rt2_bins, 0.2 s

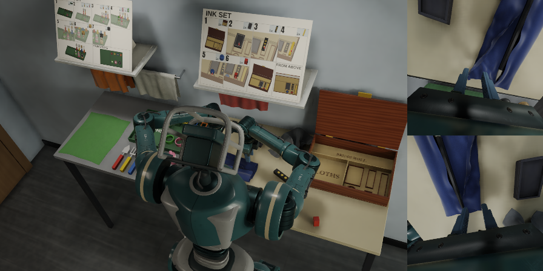R 455 31 66, 0 1 -100, 100 0 0, 30. L 490 190 67, 0 0 -100, -100 0 0, 30. Base. Camera -568 -419 1512, 56 36 -75, 39 -91 -15

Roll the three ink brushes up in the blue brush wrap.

0 128 128 128 128 128 128 185 128 128 128 128 128 128 185 128 128 128
